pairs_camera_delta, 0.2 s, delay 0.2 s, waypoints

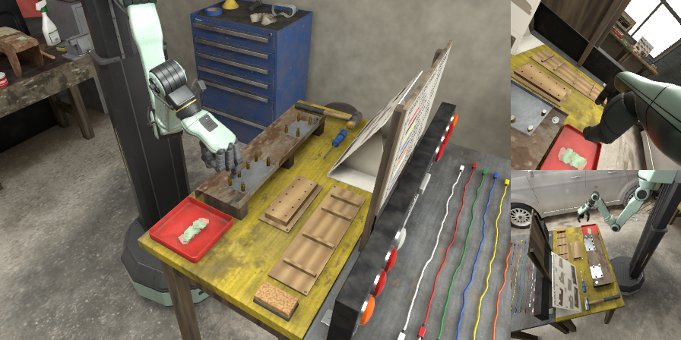R -89 -6 968, 1 78 63, 83 34 -43, 39, tips 19 16 149, 19 96 150, 8 53 90, -13 48 79. Base. Camera 1628, -1 -78 -63

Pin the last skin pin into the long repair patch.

done
